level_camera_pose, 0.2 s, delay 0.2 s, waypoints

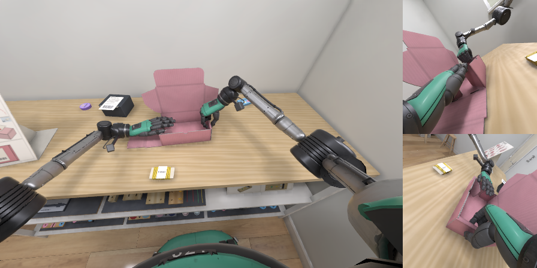R 38 441 453, -1 100 0, -100 -1 -10, 0, tips 15 36 123, 17 54 123, 7 45 59, -10 43 56, -22 41 51. L -184 486 414, 61 79 11, -74 61 -27, 27, tips 48 -106 74, 26 -143 97, 4 -153 102, -18 -145 97, -40 -122 86. Base. Head -8 43. Camera 489, 1 74 67, 100 -1 0
R509610363499600500400499490000t500500500i500500500m500500500r500500500l500500500 L454621353561579511426561473027t500500500i500500500m500500500r500500500l500500500 B500500500 E500500

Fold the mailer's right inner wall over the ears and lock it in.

R509617363506600498401506489000t504528487i504478489m500499504r500499500l501500501 L453624354559580510424559472030t505504504r500500499l501502503
